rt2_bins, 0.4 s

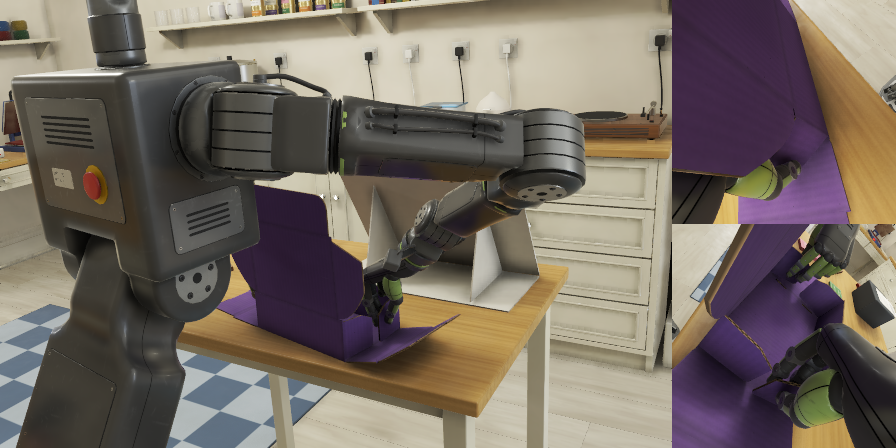R 367 -117 845, 5 8 -100, -1 100 8, 0, tips 8 40 122, 24 50 124, 1 52 125, -10 42 56, -22 42 51. L 329 142 833, 2 6 -100, -20 98 5, 0, tips 19 -41 123, 26 -56 127, 6 -50 123, -10 -43 56, -22 -42 51. Base. Camera -434 -757 1335, 71 64 -29, 65 -75 -8

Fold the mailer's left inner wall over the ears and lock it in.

0 128 128 127 128 128 128 255 130 127 129 127 126 126 127 126 127 128 128 128 128 128 128 130 120 127 128 128 128 254 128 128 128 128 128 128 128 128 128 128 128 128 128 128 128 128 128 128
